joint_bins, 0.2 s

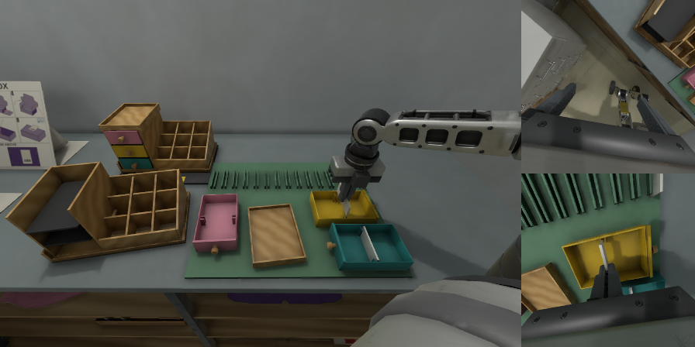R joints 81 89 -98 111 83 -74 53, 340 -430 921, 1 -1 -100, -49 -87 0, 3. L joints 104 67 -78 102 101 -113 38, 401 340 1159, 0 0 -100, 0 -100 0, 110. Torso joints 461. Base. Head -30 41. Camera 113 -42 1342, 65 -37 -66, -49 -87 0

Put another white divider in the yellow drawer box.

124 127 125 127 124 136 128 0 128 128 128 128 128 128 128 255 128 128 128 128 128 128
